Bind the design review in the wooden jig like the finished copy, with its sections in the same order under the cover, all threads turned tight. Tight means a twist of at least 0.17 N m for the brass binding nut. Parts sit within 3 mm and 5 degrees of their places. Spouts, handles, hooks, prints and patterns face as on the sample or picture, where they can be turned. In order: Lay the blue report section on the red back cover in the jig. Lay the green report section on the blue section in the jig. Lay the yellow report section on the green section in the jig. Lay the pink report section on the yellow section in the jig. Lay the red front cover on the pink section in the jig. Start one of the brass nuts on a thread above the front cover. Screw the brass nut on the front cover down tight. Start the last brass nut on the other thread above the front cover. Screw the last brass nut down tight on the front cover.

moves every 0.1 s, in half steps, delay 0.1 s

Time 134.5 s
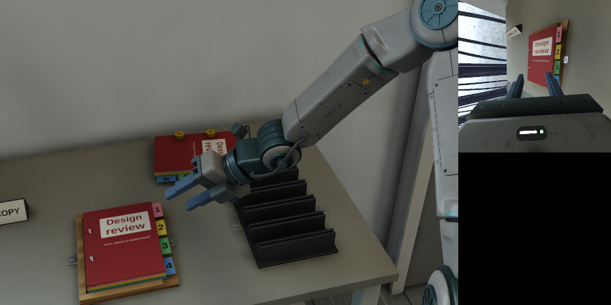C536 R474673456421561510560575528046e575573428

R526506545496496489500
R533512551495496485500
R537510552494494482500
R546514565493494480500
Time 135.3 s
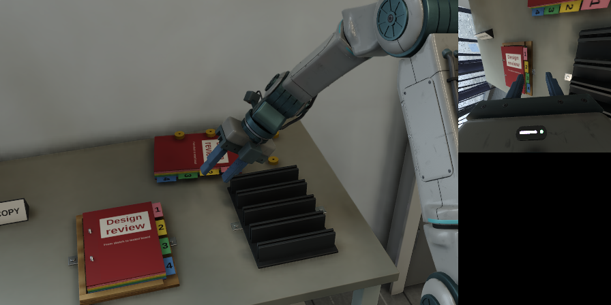C536 R492679483440580498577558529046e563573427

R568532605505486460500
R565534606508484457500
R563536608513480454500
R563540606513480456500
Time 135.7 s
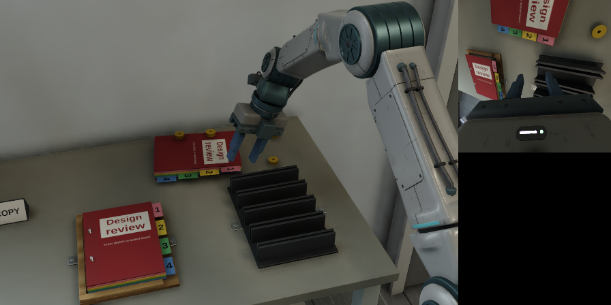C536 R506685505466594496586532539046e552584434

R564546602511482462500
R560548593508484467500
R553546579506488475500
R541540559504490484500
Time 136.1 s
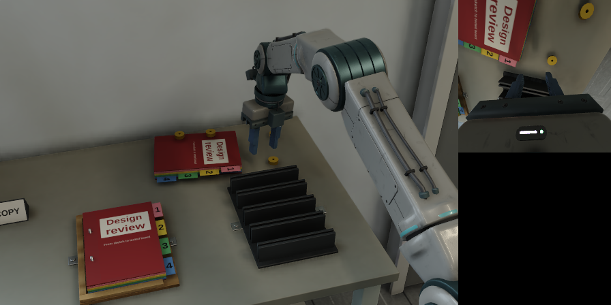C536 R519694525493600500586506551046e545602444

R531530540502494490500
R517518523
R506506510
R501502502500500500500
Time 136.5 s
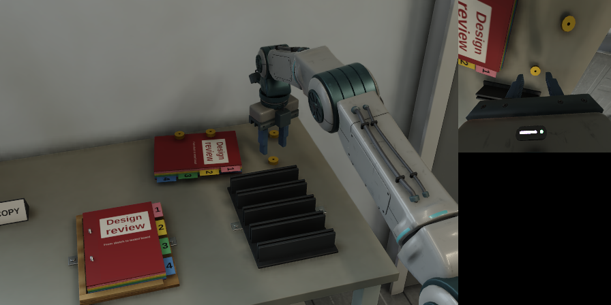C536 R524700532499600501584500554046e545616449

hold
hold
R500508500
R500518500
